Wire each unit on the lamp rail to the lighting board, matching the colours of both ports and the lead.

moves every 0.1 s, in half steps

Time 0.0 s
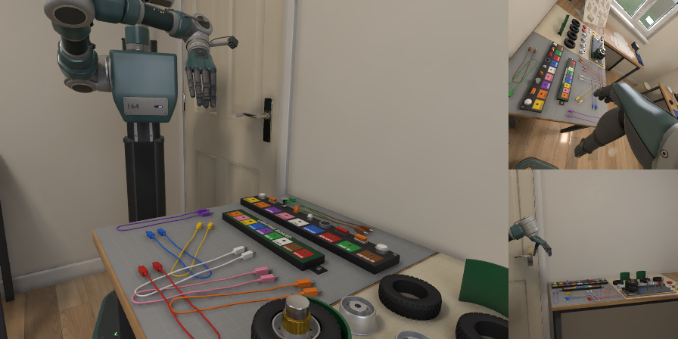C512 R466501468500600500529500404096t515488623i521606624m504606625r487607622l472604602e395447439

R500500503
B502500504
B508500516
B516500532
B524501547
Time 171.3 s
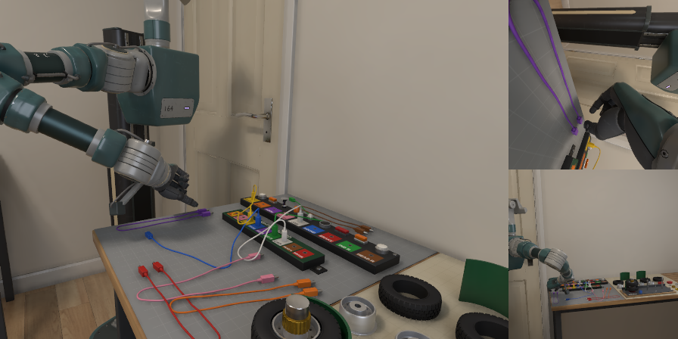C512 R458562445566561543446500584007t515531625i515563625m507543574r490540566l479539559e375489384

hold
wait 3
R501498504502500499500
hold
hold
hold
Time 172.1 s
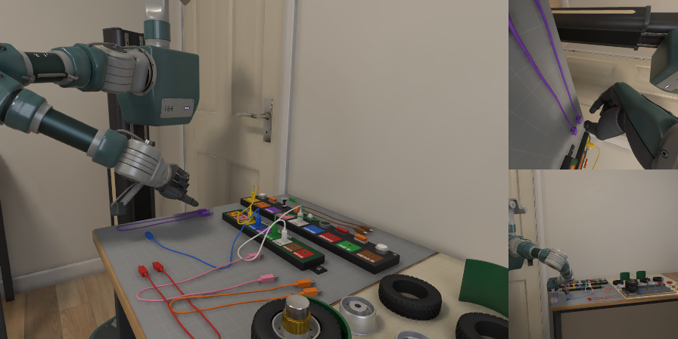C512 R458562445567561544445500584007t515531625i515563625m507543574r490540566l479539559e376489384

R509504509
R516512513
R516516513
R512516511498500501500
R507516507
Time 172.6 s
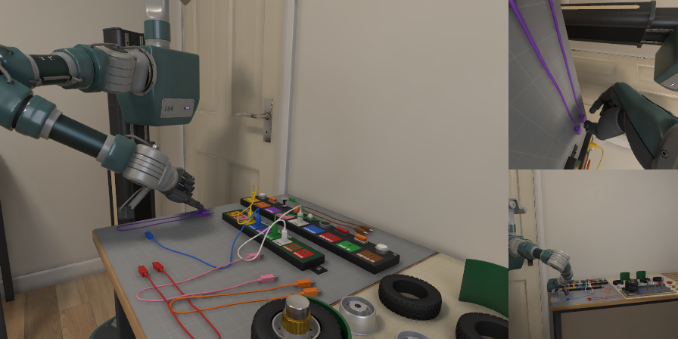C512 R461565447566561543445500584007t515531625i515563625m507543574r490540566l479539559e380491383

R505516507
R502512503
R501508502
R500504503
hold
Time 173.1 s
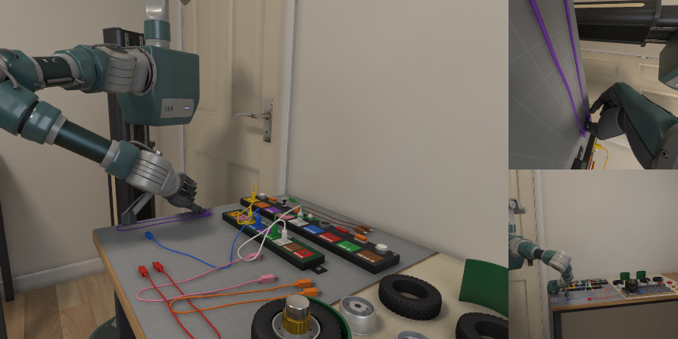C512 R462568448566561543445500584006t515531625i515563625m507543574r490540566l479539559e382493382

hold
hold
Rt500506500i501495500
R498500501
Rt500506499i501495500
Rt500506500i500495500
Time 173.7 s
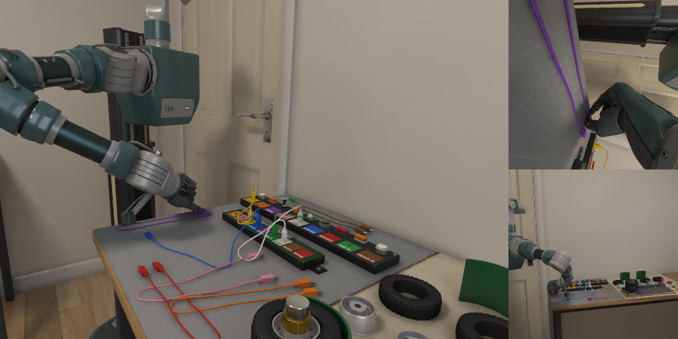C512 R462568448566561543445500584000t515536625i516559626m507543574r490540566l479539559e382493382

Rt500503499i500497499
R501502502t501507497i501493497m500500498r500500498l500500499
Rm500500497r500500497l500500497
Rt501505498i501494498m500500497
Rm500500497r500500497l501500498
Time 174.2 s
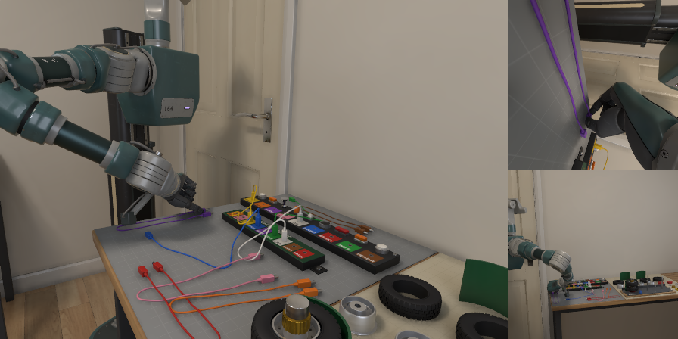C512 R462568448566561543445500584000t515538624i516559625m507544571r490540563l478539557e382493382

Rt500506499i501493498m500500497r500500497l501501498
Rt500507498i501492497m500500497l501501498
Rt501508498i502491497m500500497r500501497l500500498
Rm500500497l500500498
R500500503m500500497r500501497l500500498
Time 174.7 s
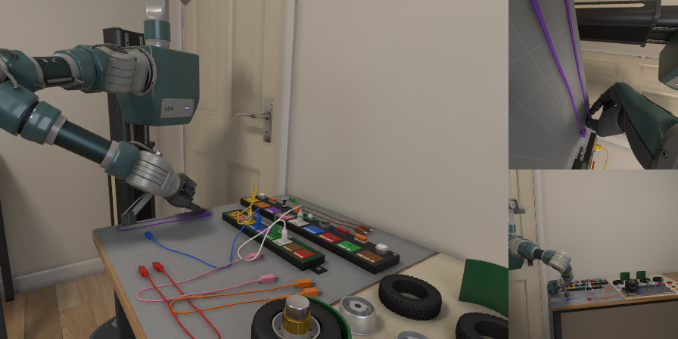C512 R462568448566561544445500584000t515538624i516559625m507544567r490541559l479540554e383493382

Rm500500497l500501498
hold
Rm500501498r500501498l500501499
hold
hold
R500478503t502512496i502486495r500501500
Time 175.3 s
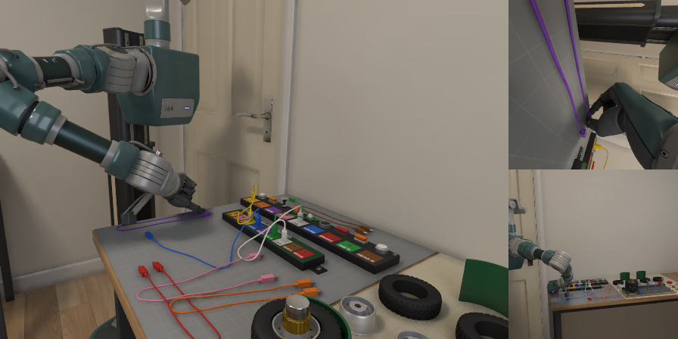C512 R462568448566561543445500584000t515538624i516559625m507545563r490542556l478542551e382493382

R501454502498498501500t502516494i503482493
R504438499496490505500t501511496i501487496
R509432496491482511500t501507498i501492498
R516432491487476516500t501508497i501491497e535480487
R522438487485474518500t502510497i502489496e556482485
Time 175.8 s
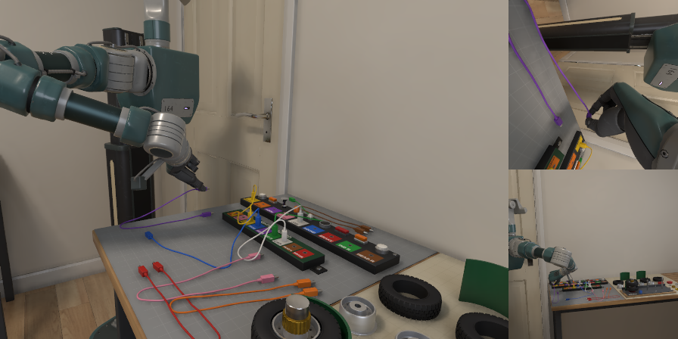C512 R464551446554570547434500575000t515538624i516558625m507545563r490543556l478542551e384488381

R528450485484472519500t502512496i502488495e572484484
R532464483483470517500t502514495i502487495e583486486
R533478481482470515500t502516494i502485494e585484489
R533490481482472515500t501511497i501491497l500500499
R533496481480472514500t501507498i501493498
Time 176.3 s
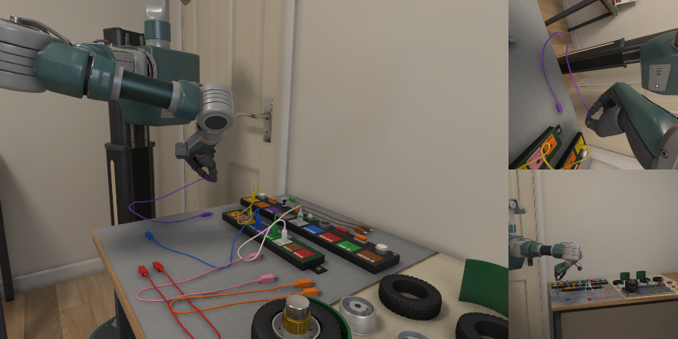C512 R472545440529584546416499555000t515538624i516558625m507545563r490543556l478542551e406484378

R533498481479470512500
R533498481478470511500l501500500
R532498483476472512500
R532498483475472510500
R532498483476470507500
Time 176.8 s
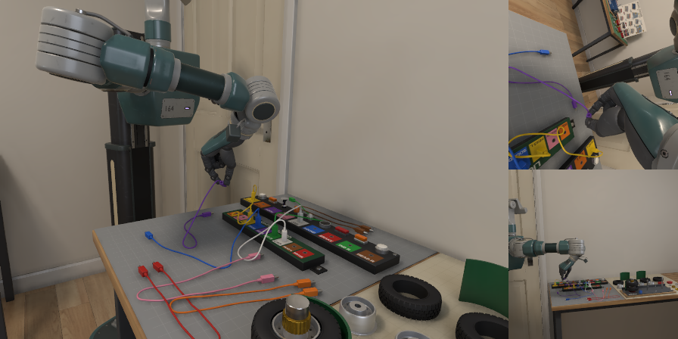C512 R480545434509594532404499530000t515537624i516558625m507545563r490543556l478542551e428480381

R532498483476470504500
R530498484476472504500
R528498485476472504500
R530498484475470503500
R529498482474470501500e552470529
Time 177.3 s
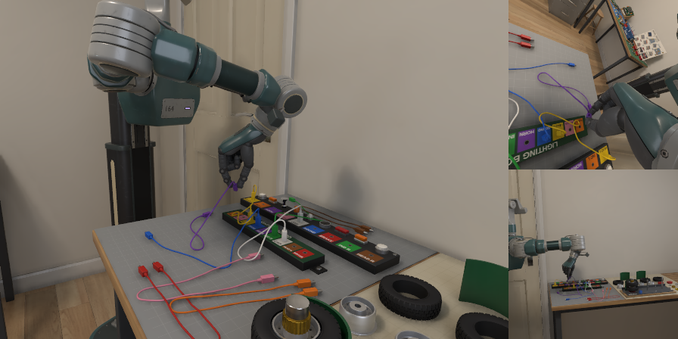C512 R488545427499599512400499502000t515537624i516558625m507545563r490543556l478542551e445477388

R527500483473470500500e550456533
R527498483473472497500e545462532
R528500485476472497500e540466533
R527500483475470496500e536460534
R527500483475470493500e531470530
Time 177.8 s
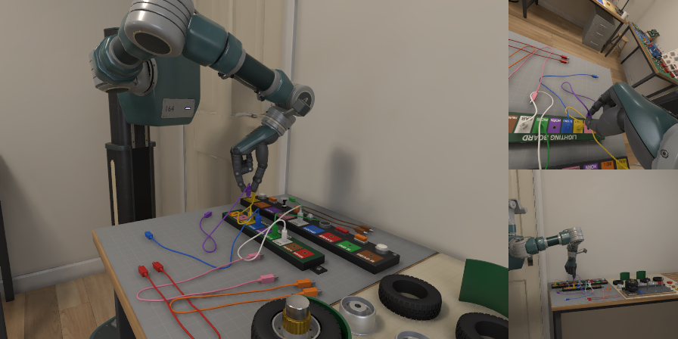C512 R496545421502599489403499475000t515537624i516558625m507545563r490543556l478542551e457466397

R526498484475472493500t501509497i501491497
R525500483475472493500t501508497i501492497
R525500483477470492500
R525500483478470489500
R525502483479472488500t501508498
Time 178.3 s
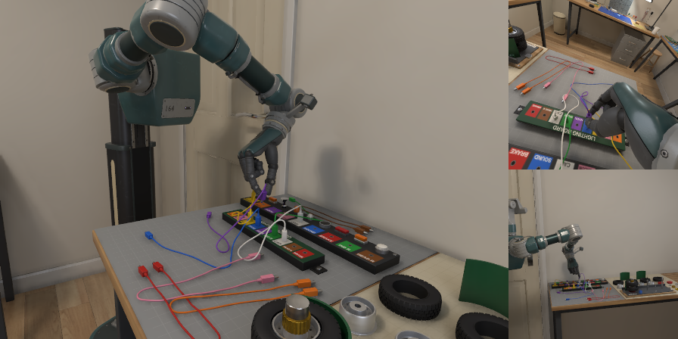C512 R504545415516594470413499450000t515537624i516558625m507545563r490543556l478542551e461462402

R523508484479472488500
R518514485480470485500
R515520487480470485500e500510497
R510522490481472484500e503518498
R505522494483472483500t501509497
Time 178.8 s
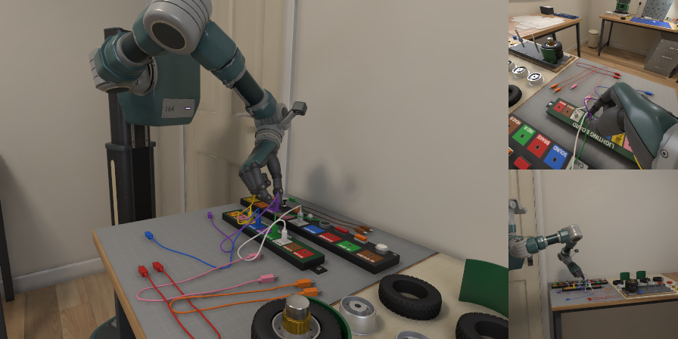C512 R509549411535586462428499431000t515537624i516558625m507545563r490543556l478542551e463463403

R502516499487478485500t501508498
R498510501490484490500
hold
Rt501508497
R500500503
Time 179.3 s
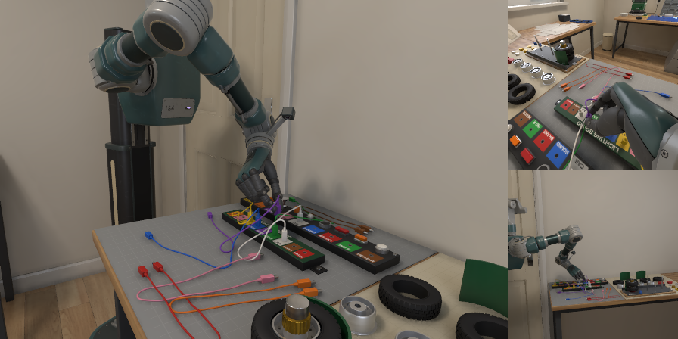C512 R509551410546580461437499422000t515537624i516558625m507545563r490543556l478542551e463464403

hold
R500500503499498498500
hold
R498498501500500500500
R497500502
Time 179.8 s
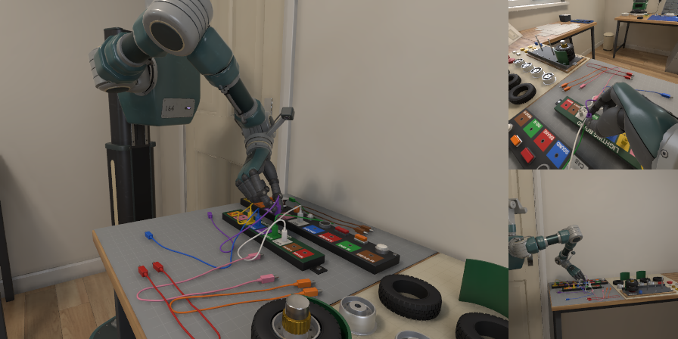C512 R509552410547579461437499422000t515537624i516558625m507545563r490543556l478542551e463464403

R487506509498500501500
R476514514497500502500
R474520516
R479524515500500503500
R487522509
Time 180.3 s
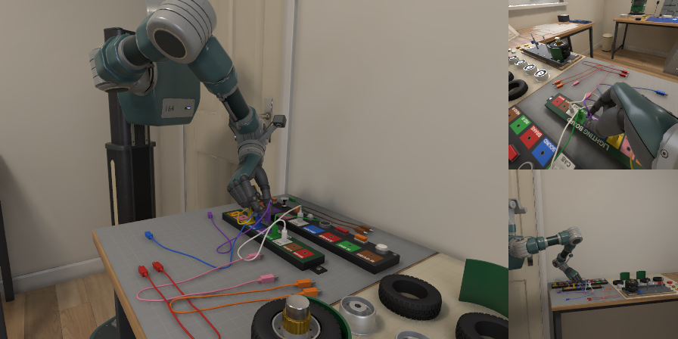C512 R504556413546580461438497422000t515537624i516558625m507545563r490543556l478542551e464467403

R495518503
R498512501
R500508503
R500508503
R500506503
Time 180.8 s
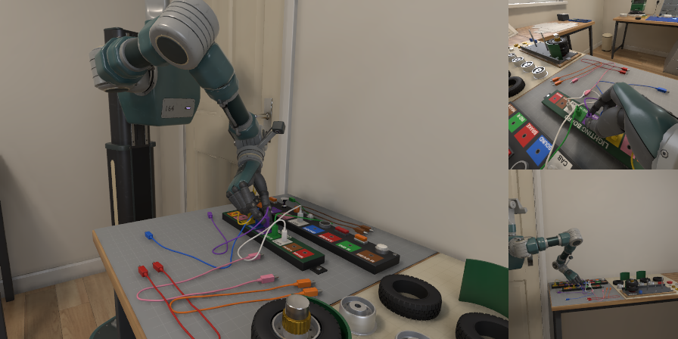C512 R504560413546580460437497422000t515537624i516558625m507545563r490543556l478542551e465470403

R500506503
R500508503t501510497i502491497
Rt501512496i502489496
Rt501513496i502488496
Rt501515495i502486495
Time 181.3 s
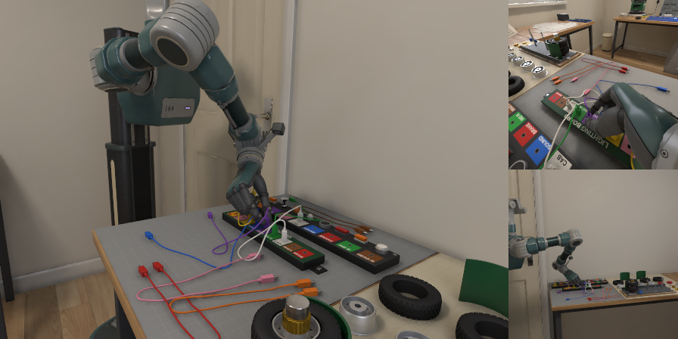C512 R504560413546580460438497422000t516538624i516558625m507545563r490543556l478542551e466470404

Rt501517494i502485494
Ri502484494
hold
R500504503t502520492i504480492
R500506503498502501500t503528487i506473487
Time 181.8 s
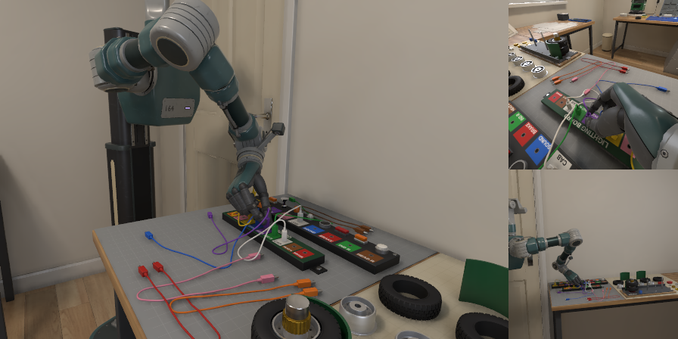C512 R504560413546580460437497422000t516538624i521557625m507545563r490543556l478542551e466470404

R500508503t503529486i503472485
R500510503
R500514503
R500518503
R500518503
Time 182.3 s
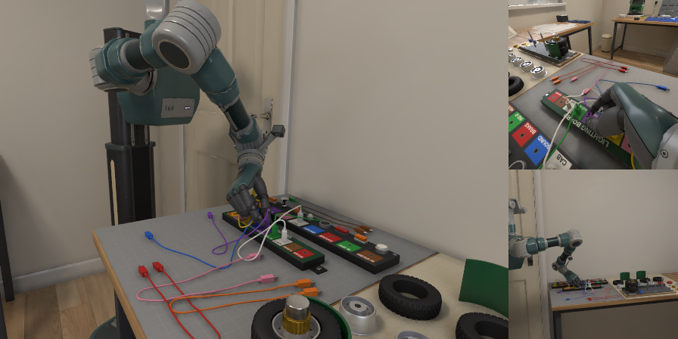C512 R504561413545579459437496423000t516539624i517557625m507545563r490543556l478542551e467472404

R501518504
R499512506
R498502504
R500496503
hold
